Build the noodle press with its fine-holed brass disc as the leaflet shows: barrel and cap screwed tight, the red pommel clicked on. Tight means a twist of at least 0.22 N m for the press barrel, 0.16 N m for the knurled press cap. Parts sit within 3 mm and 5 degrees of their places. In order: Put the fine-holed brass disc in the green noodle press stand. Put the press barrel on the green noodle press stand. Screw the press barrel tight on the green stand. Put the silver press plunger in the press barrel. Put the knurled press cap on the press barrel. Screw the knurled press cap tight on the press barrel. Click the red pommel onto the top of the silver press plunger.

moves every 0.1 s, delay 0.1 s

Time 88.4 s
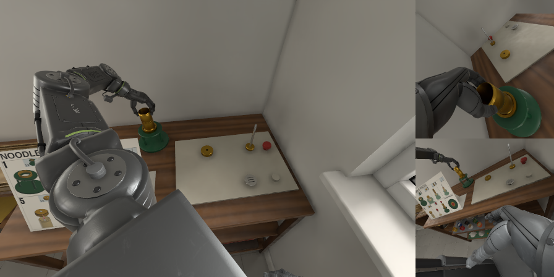C547 R532622249411543484502538592080t513490603i518589604m503589605r489590602l476588586e579607160 L429623402500600500402500479044t513488604i519431605m504431605r489438602l477436592e420556333 E550547

hold
hold
hold
L500499499
hold
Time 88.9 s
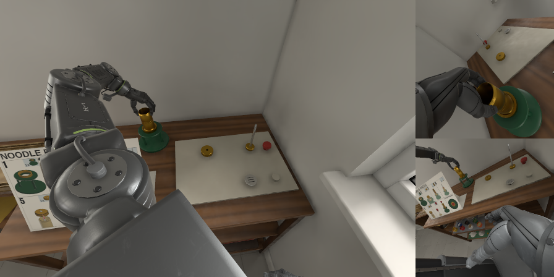C547 R532621249411542484502538592080t513490603i518589604m503589605r489590602l476588586e579607160 L429623402500600500400500490045t513489604i519431605m504431605r489439602l477436592e423557335 E550547

hold
hold
L500499499
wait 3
L500499500t499480497i498513499m500508499
L501498501500499500500t499491499i499506500m500504500r500501500
L501498502500496500500t500501500i501500500m500499500r500499500
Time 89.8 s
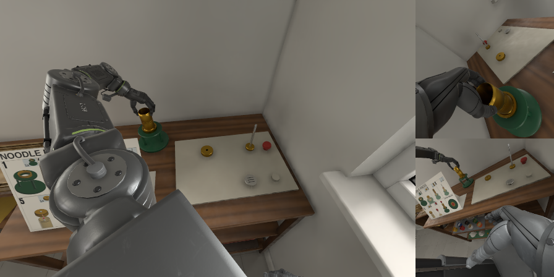C547 R532622249411542484502539592080t513490603i518589604m503589605r489590602l476588586e579607160 L429623402500600500401500490045t512489604i519431605m504431606r489439602l477436592e422556335 E550547

L501499501500492500500i500499500l500499500
L500499501500484500500t500501500i500498500m500498500r500498500l500498500
L500499499500474500500t499501500i500498500m500498500r500497500l500497500
L500499499500459500500t499503500i500496500m500496500r500496500l500495500
L500498498501447500500t500507500i499493500m500494500r500488500l500491500
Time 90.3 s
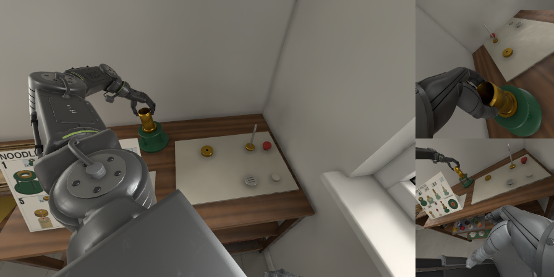C547 R532621249411542484502539592080t513490603i518589604m503589605r489590602l476588586e579607160 L429623402500600500403500474050t513492604i520429605m504429606r489437602l477434592e417555331 E550547

L500496498501440500500t500506500i499496500m500497500l500492500
L501495498502439500500t500503500i499499500r500492500
L502495499503448499500i499501500l500497499
L504496499503460498500e505463499
L504497499502469498500e511468506
